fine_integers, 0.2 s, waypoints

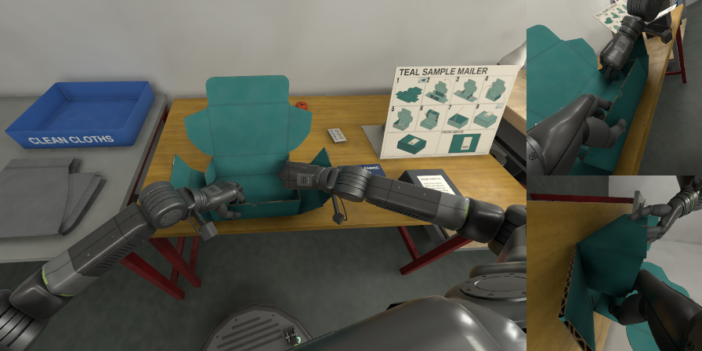R 484 -239 45, 81 -12 -57, 14 99 0, 0, tips 11 40 124, 23 53 126, 5 52 124, -10 43 56, -22 42 51. L 404 -45 37, 1 -20 -98, -54 83 -18, 0, tips 33 -49 118, 25 -57 121, 5 -41 111, -12 -105 122, -28 -103 103. Base. Head -17 48. Camera 93 -24 573, 60 -20 -78, -30 -95 2
48416,-23946,4530,1549,21708,-857,0,1115,4038,12358,2316,5261,12606,506,5161,12407,-1044,4265,5596,-2219,4219,5087,40448,-4476,3703,8599,-29568,3073,0,3277,-4867,11769,2539,-5716,12102,523,-4051,11131,-1237,-10450,12201,-2815,-10262,10326,0,0,0,-3030,8351

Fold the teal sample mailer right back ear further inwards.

48053,-23932,3387,1534,22069,-797,0,2002,7545,10385,1760,3000,11444,493,3675,11610,-1052,4322,5598,-2165,4175,5114,40305,-4417,2868,8694,-29508,2840,0,2223,-7028,10466,2182,-4355,11535,522,-3726,10893,-1231,-10452,12202,-2824,-10302,10304,-2,7,7,-3012,8346
